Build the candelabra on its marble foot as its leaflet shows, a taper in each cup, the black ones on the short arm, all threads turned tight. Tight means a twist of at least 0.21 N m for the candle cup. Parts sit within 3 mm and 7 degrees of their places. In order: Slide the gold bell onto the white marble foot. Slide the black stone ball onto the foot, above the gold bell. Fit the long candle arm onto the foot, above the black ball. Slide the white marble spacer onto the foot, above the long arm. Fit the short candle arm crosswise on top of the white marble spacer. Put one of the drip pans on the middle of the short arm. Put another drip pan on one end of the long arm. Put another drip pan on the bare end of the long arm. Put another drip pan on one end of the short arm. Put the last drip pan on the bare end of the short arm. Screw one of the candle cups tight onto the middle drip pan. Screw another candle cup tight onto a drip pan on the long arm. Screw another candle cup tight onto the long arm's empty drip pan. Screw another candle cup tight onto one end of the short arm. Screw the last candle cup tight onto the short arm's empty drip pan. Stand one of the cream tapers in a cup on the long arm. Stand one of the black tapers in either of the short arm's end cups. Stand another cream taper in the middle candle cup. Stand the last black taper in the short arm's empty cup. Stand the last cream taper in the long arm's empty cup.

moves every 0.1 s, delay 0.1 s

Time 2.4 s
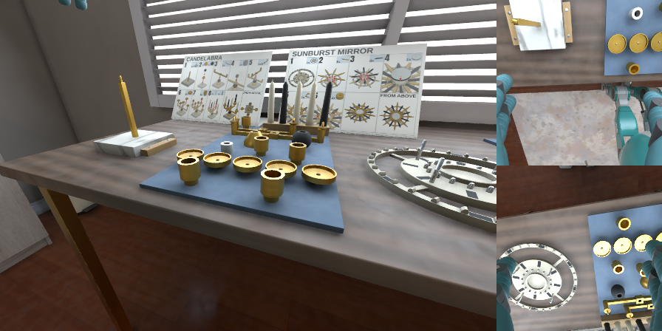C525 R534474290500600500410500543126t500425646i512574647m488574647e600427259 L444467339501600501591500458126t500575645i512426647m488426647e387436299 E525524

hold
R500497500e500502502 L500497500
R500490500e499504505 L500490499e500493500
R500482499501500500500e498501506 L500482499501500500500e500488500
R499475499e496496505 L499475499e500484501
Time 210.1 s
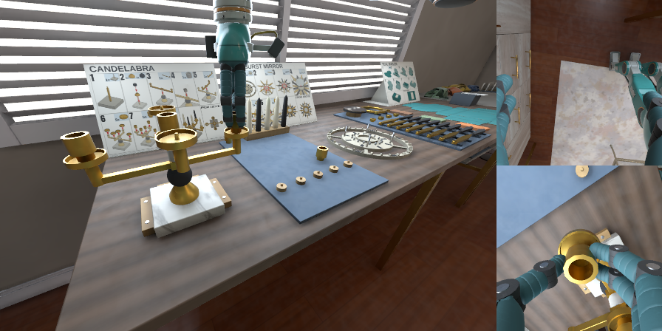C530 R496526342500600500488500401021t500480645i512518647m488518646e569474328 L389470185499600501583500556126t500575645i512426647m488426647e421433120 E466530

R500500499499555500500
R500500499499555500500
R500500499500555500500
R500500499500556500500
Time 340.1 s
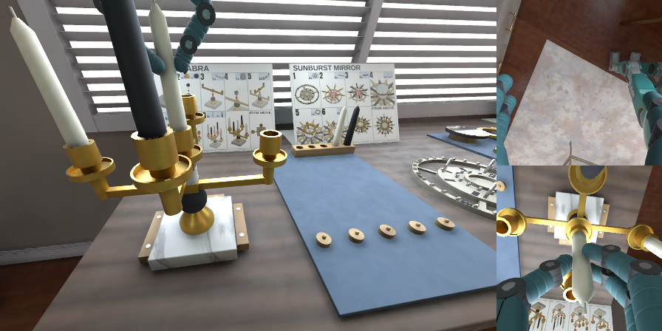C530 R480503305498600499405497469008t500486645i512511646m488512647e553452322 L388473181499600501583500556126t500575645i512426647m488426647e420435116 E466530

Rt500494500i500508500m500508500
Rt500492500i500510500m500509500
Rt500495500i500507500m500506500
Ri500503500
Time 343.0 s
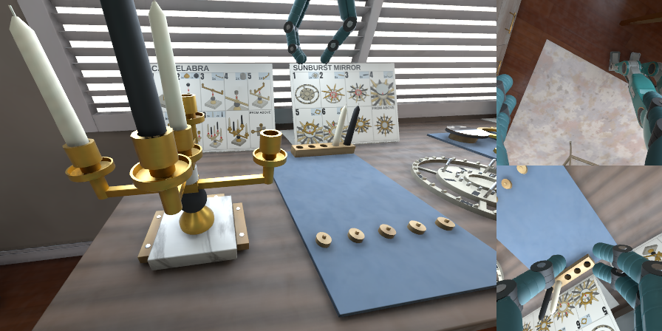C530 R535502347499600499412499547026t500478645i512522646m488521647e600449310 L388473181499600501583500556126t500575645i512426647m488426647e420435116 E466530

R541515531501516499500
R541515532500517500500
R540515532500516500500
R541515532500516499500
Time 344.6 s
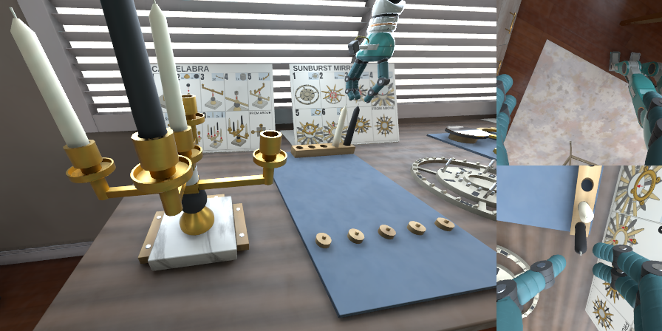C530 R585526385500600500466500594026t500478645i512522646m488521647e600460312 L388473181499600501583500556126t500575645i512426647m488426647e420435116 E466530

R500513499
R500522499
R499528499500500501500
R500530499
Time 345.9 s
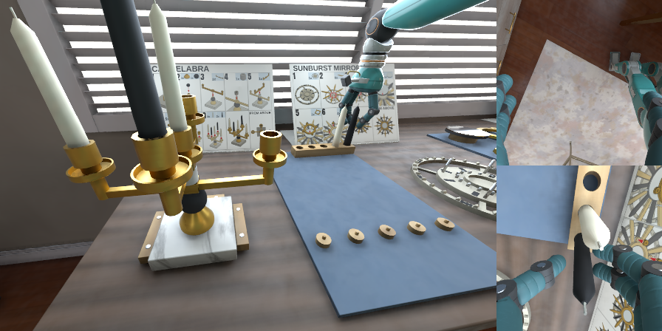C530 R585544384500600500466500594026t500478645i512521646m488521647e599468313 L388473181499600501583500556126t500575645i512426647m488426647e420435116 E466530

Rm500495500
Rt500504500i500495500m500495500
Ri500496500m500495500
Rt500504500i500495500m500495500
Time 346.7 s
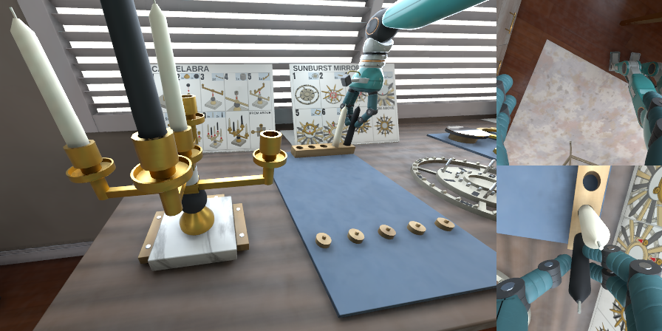C530 R585544384500600500466500594011t500484645i512511647m488512647e599468313 L388473181499600501583500556126t500575645i512426647m488426647e420435116 E466530

Rt500510497i500496498m500493498
Rt500511496m500492497
R500496500t500511496i500494497m500491496
R500490500i500493497m500490496
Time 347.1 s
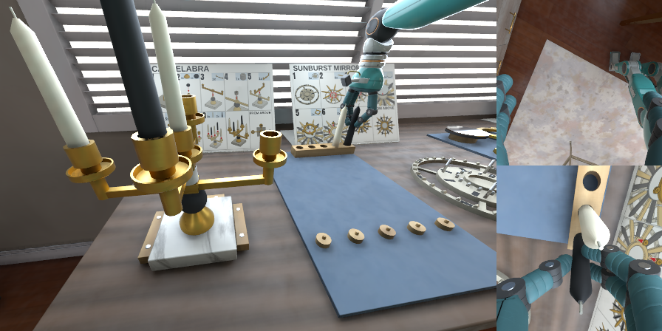C530 R585544384500600500466500594008t500486645i512510646m488512647e599468313 L388473181499600501583500556126t500575645i512426647m488426647e420435116 E466530

R500482500
R500476500500498500500
R501467500500495500500
R500456500500492500500
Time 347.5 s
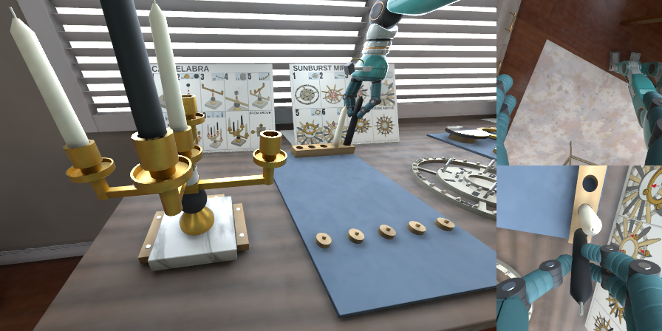C530 R585536384500600500464500593007t500486645i512510646m488511647e600465313 L388473181499600501583500556126t500575645i512426647m488426647e420435116 E466530

R500448500500489500500e500479498
R500446500500488499500e497479499
R498446499500488499500
R494447497500488500500
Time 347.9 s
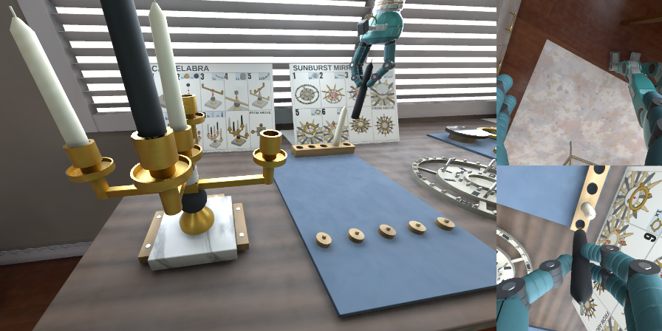C530 R585513384500600500449500586007t500486645i512510646m488511647e600456311 L388473181499600501583500556126t500575645i512426647m488426647e420435116 E466530

R486452492499486500500t500511496i500493497m500490496
R473460486499485500500t500512495i500492497m500488496
R462472480500485500500t500514494i500490496m500487495
R456484477500487499500m500486494
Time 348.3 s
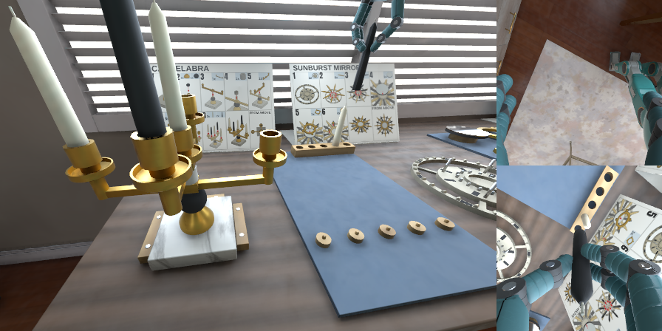C530 R576494380500600500432500574007t500487645i512510646m488511647e599450311 L388473181499600501583500556126t500575645i512426647m488426647e420435116 E466530

R453492475500488500500
R451495474500488500500e496494501
R451496474499488500500
R451496474499488501500
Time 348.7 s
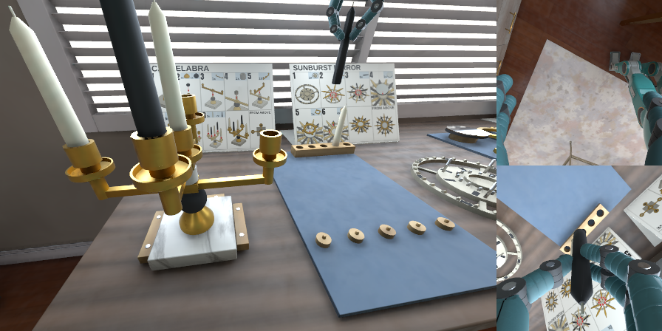C530 R556490369501600501420500559006t500487645i512509646m488511647e599448310 L388473181499600501583500556126t500575645i512426647m488426647e420435116 E466530

R452497475499489501500
R452496475500489500500
R452496475500488500500
R452496474500488500500e476496509
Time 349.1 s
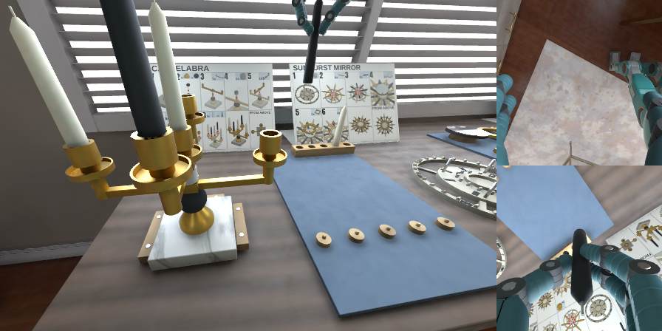C530 R534489358501600501410500545006t500487645i512509646m488511647e592447313 L388473181499600501583500556126t500575645i512426647m488426647e420435116 E466530

R452497474499488501500
R452496475499489501500
R452497474500488500500
R452496474500488500500
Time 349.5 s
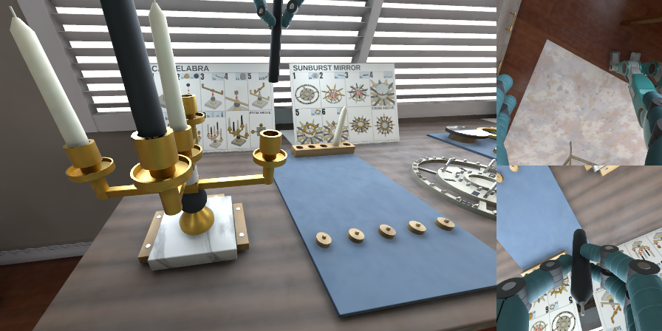C530 R513487347500600500404500528006t500487645i512509646m488511647e581446317 L388473181499600501583500556126t500575645i512426647m488426647e420435116 E466530

R452496475500488501500e462497506
R451496475500488501500e461494503
R453496475500489500500
R455497475500489500500
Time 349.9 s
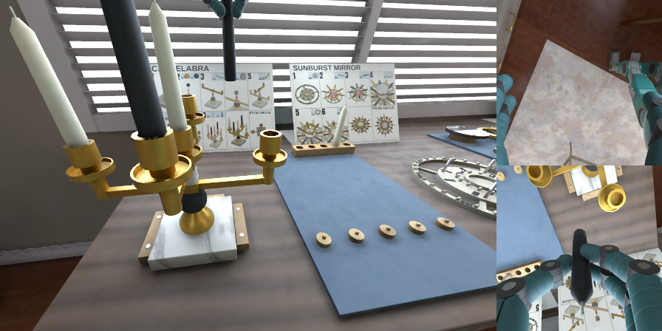C530 R492486336500600500401500510006t500487645i512509646m488511647e565445320 L388473181499600501583500556126t500575645i512426647m488426647e420435116 E466530

R462497480500491500500
R474498487500494500500
R486499493500497501500
hold
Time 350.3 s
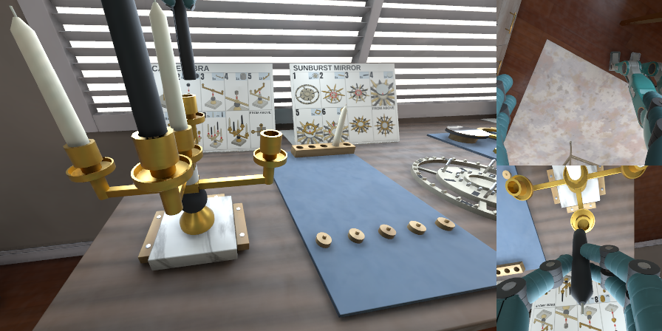C530 R478484329500600500400500499006t500487645i512509646m488511647e549444319 L388473181499600501583500556126t500575645i512426647m488426647e420435116 E466530

hold
R500500500500500500500
hold
R500501499
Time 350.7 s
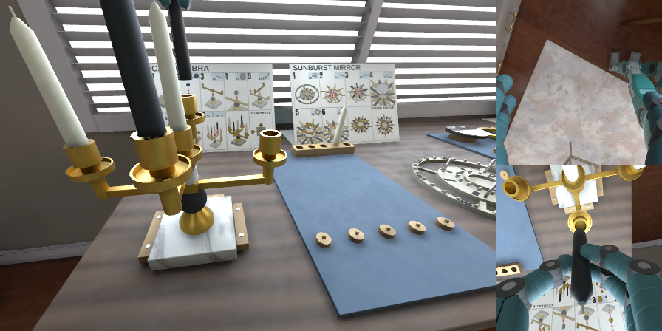C530 R477484328500600500400500498006t500487645i512509646m488511647e548445319 L388473181499600501583500556126t500575645i512426647m488426647e420435116 E466530

R500503498
R500505497499500500500
R499505496
R499505497
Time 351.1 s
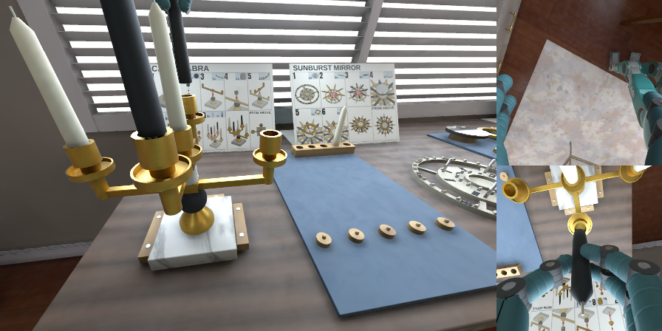C530 R477486328500600499400500498006t500487645i512509646m488511647e549445320 L388473181499600501583500556126t500575645i512426647m488426647e420435116 E466530

R500505498
R500506499
R500507499
R500508500
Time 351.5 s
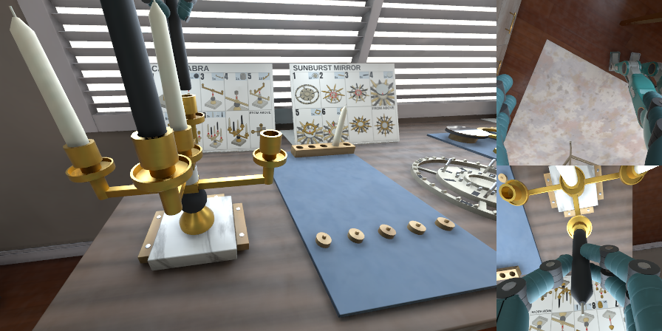C530 R477488327500600499400500498006t500487645i512509646m488511647e549446320 L388473181499600501583500556126t500575645i512426647m488426647e420435116 E466530

R500508500
R500510500
R500512500
R500512500
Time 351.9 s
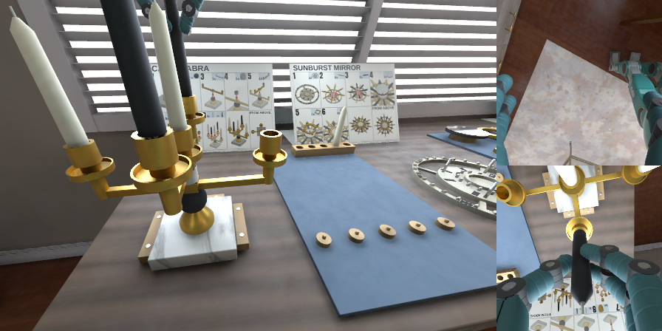C530 R477493327500600499400500498006t500487645i512509646m488511647e549448320 L388473181499600501583500556126t500575645i512426647m488426647e420435116 E466530

R500511500
R500508500
hold
hold
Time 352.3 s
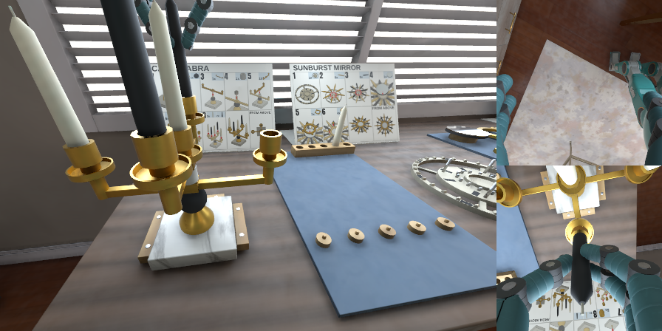C530 R477496327500600499400500498006t500487645i512509646m488511647e550451321 L388473181499600501583500556126t500575645i512426647m488426647e420435116 E466530

Rt500511495i500494497m500489495
Rt500504499i500498500m500496499
Rt500499500i500501500m500501500
Rt500498500i500502500m500502500
Rt500497500i500503500m500503500
Rt500496500i500504500m500504500
Rt500492500i500511500m500510499
Rt500494500i500509500m500508499
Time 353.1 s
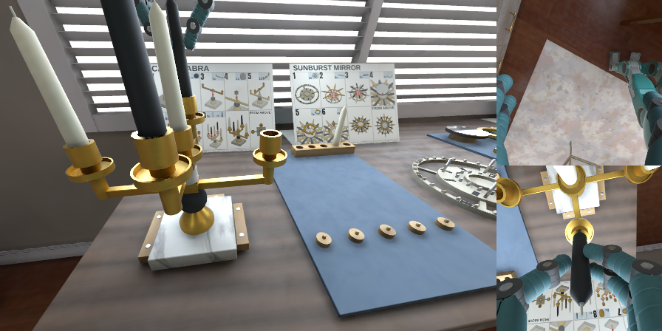C530 R477497327500600499400500498013t500483645i512513646m488514647e550451321 L388473181499600501583500556126t500575645i512426647m488426647e420435116 E466530

Rt500497500m500505500
hold
hold
R500499500
R500496500
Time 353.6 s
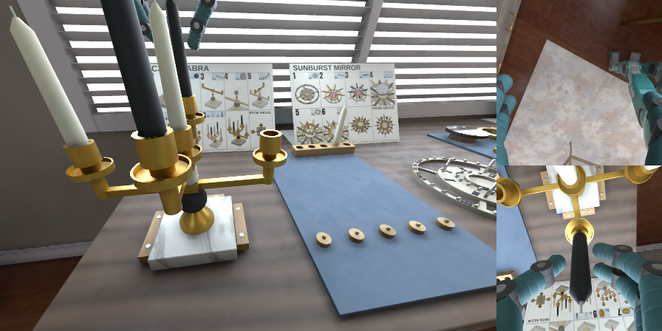C530 R477497327500600499400500498027t500477645i512522646m488522647e550451321 L388473181499600501583500556126t500575645i512426647m488426647e420435116 E466530

R500490500e500492498
R500484500
R500476500
R500471500
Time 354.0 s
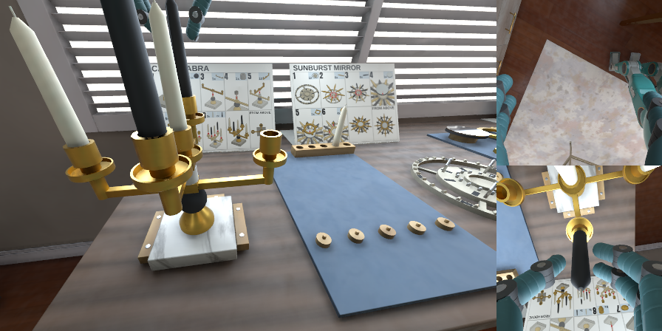C530 R477492327500600499400500498027t500478645i512522646m488522647e549448320 L388473181499600501583500556126t500575645i512426647m488426647e420435116 E466530

R500469500
R501469501500501500500e498480493
R506469504500506500500e503475492
R513472508500511500500e510481494
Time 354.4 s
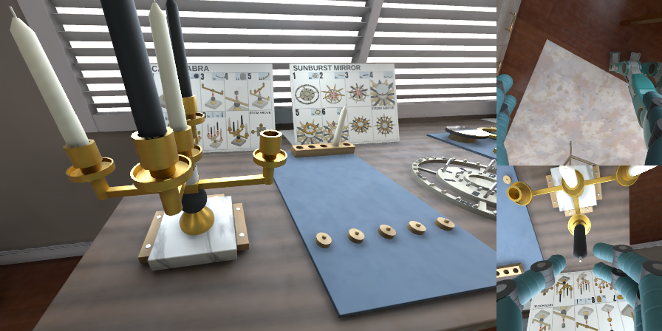C530 R477480327500600499400500499027t500478645i512522646m488522647e548441318 L388473181499600501583500556126t500575645i512426647m488426647e420435116 E466530

R526493515500513500500e523496501
R537513522500513500500e535507505
R543525525499513500500e541512505
R543524525500514500500
